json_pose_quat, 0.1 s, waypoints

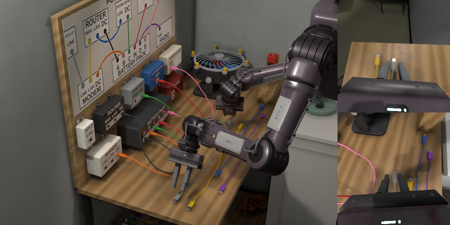R 491 -162 56, 23 -53 -81, -91 -41 0, 25. L 412 362 55, -6 57 -82, 100 9 -1, 25. Base. Camera -267 1436 1085, 48 -72 -50, -83 -55 -1
{"right": {"position": [0.491, -0.162, 0.056], "rotation": [0.167, 0.799, -0.518, 0.255], "gripper": 0.025}, "left": {"position": [0.412, 0.362, 0.055], "rotation": [0.224, -0.643, -0.705, -0.200], "gripper": 0.025}, "base": [0.000, 0.000, 0.000]}

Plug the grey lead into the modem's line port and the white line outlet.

{"right": {"position": [0.490, -0.161, 0.035], "rotation": [0.167, 0.802, -0.512, 0.257]}, "left": {"position": [0.413, 0.362, 0.034], "rotation": [0.224, -0.647, -0.701, -0.201]}}
